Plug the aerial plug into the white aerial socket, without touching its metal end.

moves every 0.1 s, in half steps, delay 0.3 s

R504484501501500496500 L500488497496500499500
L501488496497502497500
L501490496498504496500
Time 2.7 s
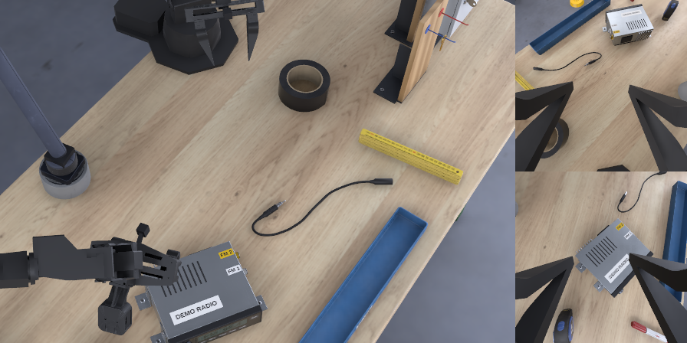C557 R469820415529583548594486468066 L498805515515573434401506484066

L503492491503508491500
L504494487504514487496
L505496483508522480500
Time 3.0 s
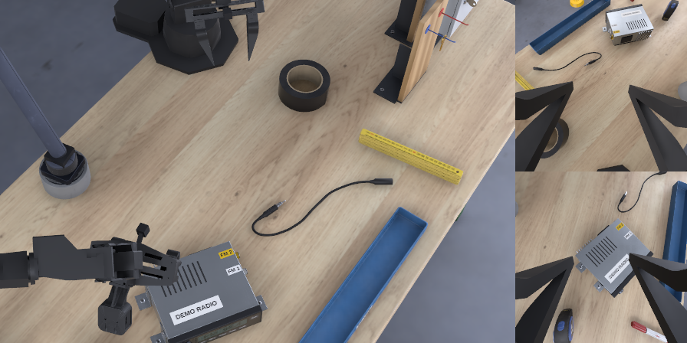C557 R469820415529583548594486468066 L498805515515574434401507485066

L505496477511530474500
L506500473516540468500
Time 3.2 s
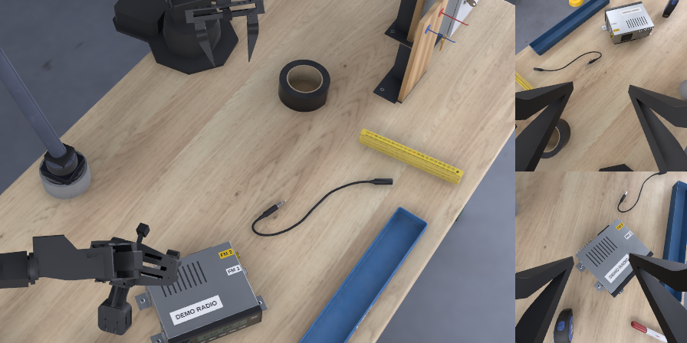C557 R469820415529583548594486468066 L498806515515575435401509487062

L509502467519546466495
L510506460523554461500
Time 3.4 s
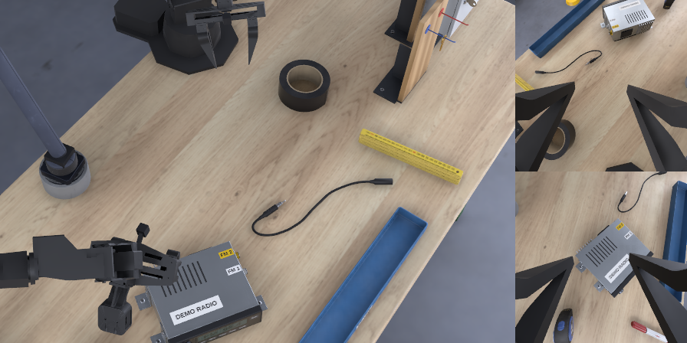C557 R469820415529583548594486468066 L499807514515576437401515495062

L511510456526562455500
L511514453528572453500
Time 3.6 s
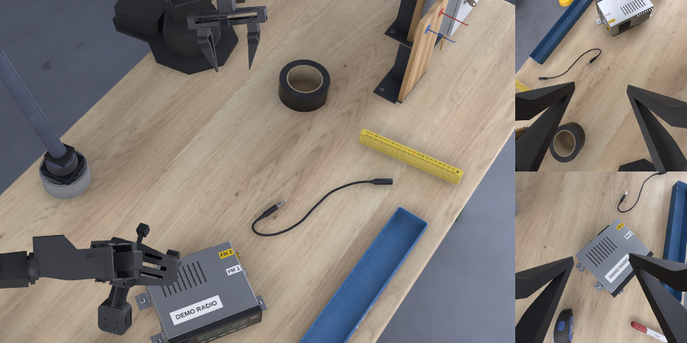C557 R469820415529583548594486468066 L500809511514579441404526512057

L513518452531580450496
L514520450531584450500
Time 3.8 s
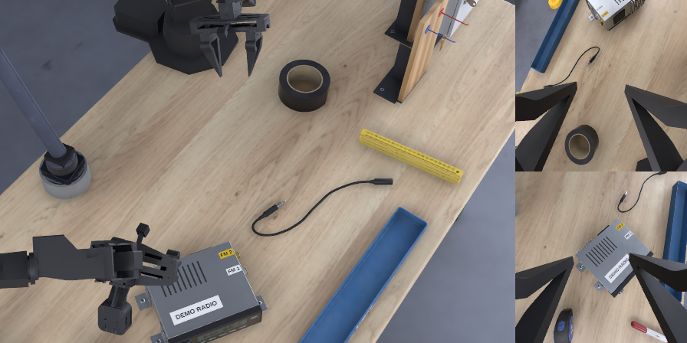C557 R469820415529583548594486468066 L501811509514582444409533526057

L516522449533588451500
L514524447534590452500
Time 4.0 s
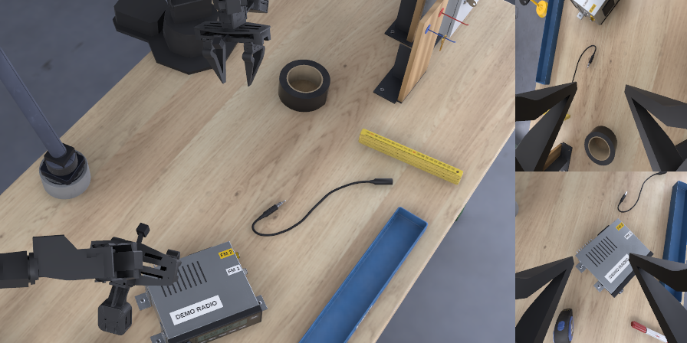C557 R469820415529583548594486468066 L502814505514586451427542554053

L515524446533592454496
L515524446531592458500
